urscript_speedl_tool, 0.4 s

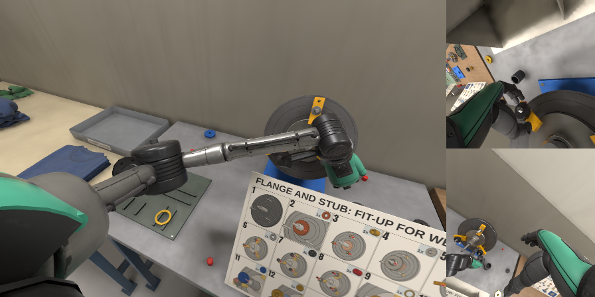R 336 -27 266, 0 100 0, 43 0 90, 96, tips 15 -12 123, 21 106 124, 4 106 125, -13 107 122, -28 104 102. L 297 389 375, 36 50 79, -42 -66 62, 49, tips 15 -14 124, 24 -79 125, 6 -79 125, -10 -40 66, -21 -39 59. Base. Head 26 39. Camera 567, -1 65 76, 100 1 0

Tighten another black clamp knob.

speedl(in_tool([0.000, 0.000, 0.000, 0.00, 0.00, 0.00]), a=5) # right
rq_move(0) # right
set_thumb([0.000, 0.000, 0.000]) # right
set_index([0.000, 0.000, 0.000]) # right
set_middle([0.000, 0.000, 0.000]) # right
set_ring([0.000, 0.000, 0.000]) # right
set_little([0.000, 0.000, 0.000]) # right
speedl(in_tool([0.000, 0.000, 0.001, 0.00, 0.00, 0.03]), a=5) # left
rq_move(160) # left
set_thumb([0.000, -0.021, 0.000]) # left
set_index([0.002, 0.021, 0.000]) # left
set_middle([0.000, 0.020, 0.000]) # left
set_ring([0.000, 0.000, 0.000]) # left
set_little([0.000, 0.000, 0.000]) # left
set_base([0.000, 0.000, 0.000])
set_head([0.00, 0.00])
